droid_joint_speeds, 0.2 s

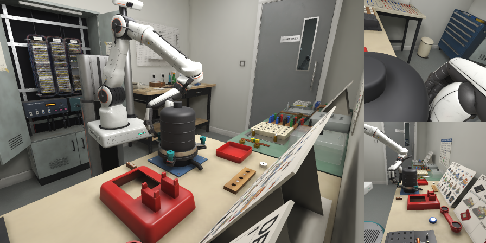R joints -24 15 110 -60 104 135, 491 39 90, 20 -17 -97, -62 -78 1, 21, tips 21 45 176, 34 87 178, 9 87 178, -14 57 94, -31 55 85. Torso joints 465. Base. Camera 1123 -361 361, -74 61 -29, 63 77 1

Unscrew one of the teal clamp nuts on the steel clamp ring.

[-0.04, -0.11, 0.14, -0.03, -0.18, -0.07, 0.97, 0.004, 0.050, -0.010, -0.006, -0.022, -0.008, 0.000, -0.011, -0.009, 0.000, 0.000, -0.018, 0.004, 0.005, -0.018, 0.000, 0.000, 0.000, 0.00]
